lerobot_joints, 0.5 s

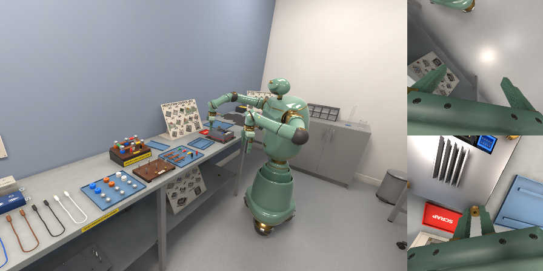R joints 113 19 -108 71 133 -96 84, 609 -119 81, 0 0 -100, 10 99 0, 18. L joints 100 72 -78 121 136 -122 92, 432 331 123, 1 0 -100, -1 100 0, 110. Torso joints 229. Base. Camera 818 1422 627, -9 -93 -37, -100 7 7
{"right_j1.pos": 113.3, "right_j2.pos": 18.7, "right_j3.pos": -107.8, "right_j4.pos": 70.7, "right_j5.pos": 132.9, "right_j6.pos": -95.8, "right_j7.pos": 84.2, "right_grip.pos": 17, "left_j1.pos": 100.3, "left_j2.pos": 71.8, "left_j3.pos": -78.1, "left_j4.pos": 121.3, "left_j5.pos": 135.8, "left_j6.pos": -121.6, "left_j7.pos": 91.8, "left_grip.pos": 100, "t1.pos": 229.2, "forward.pos": 0.0, "left.pos": 0.0, "turn_left.pos": 0.0}

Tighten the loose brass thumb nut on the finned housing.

{"right_j1.pos": 120.2, "right_j2.pos": 15.5, "right_j3.pos": -121.0, "right_j4.pos": 70.2, "right_j5.pos": 140.7, "right_j6.pos": -86.2, "right_j7.pos": 142.9, "right_grip.pos": 0, "left_j1.pos": 100.3, "left_j2.pos": 71.7, "left_j3.pos": -78.2, "left_j4.pos": 121.2, "left_j5.pos": 135.8, "left_j6.pos": -121.6, "left_j7.pos": 91.8, "left_grip.pos": 100, "t1.pos": 229.1, "forward.pos": 0.0, "left.pos": -0.1, "turn_left.pos": 0.0}
